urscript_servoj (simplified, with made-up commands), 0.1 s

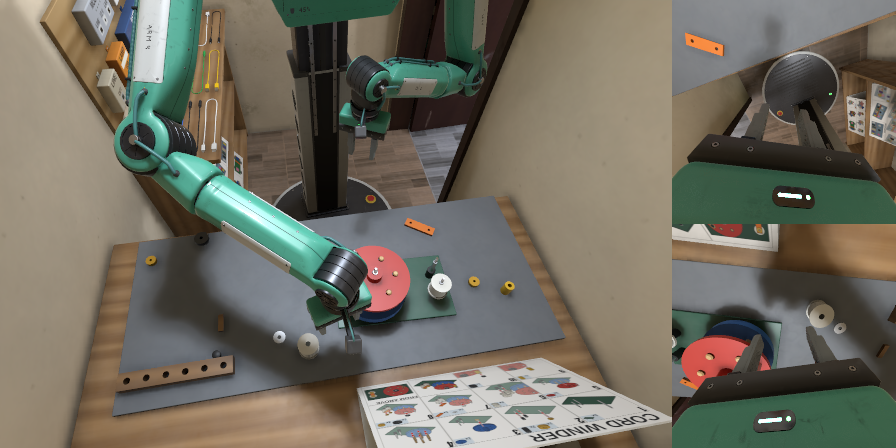R joints 52 21 -74 69 -123 78 36, 636 -130 120, 0 0 -100, 18 -98 0, 64. L joints 3 16 -62 127 11 -114 33, 245 28 182, 0 0 -100, -55 -83 0, 44. Torso joints 846. Base. Camera 878 -198 851, -54 14 -83, 24 97 0
right: servoj([0.9059, 0.3740, -1.2919, 1.2055, -2.1497, 1.3605, 0.6200])
right: rq_move(107)
left: servoj([0.0594, 0.2861, -1.0738, 2.2209, 0.1995, -1.9849, 0.5810])
left: rq_move(154)
set_torso([0.846])
set_base([0.000, 0.000, 0.0000])

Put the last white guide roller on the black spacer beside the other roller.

right: servoj([0.8892, 0.4155, -1.2986, 1.1473, -2.1273, 1.2948, 0.4686])
set_base([0.000, 0.000, 0.0001])
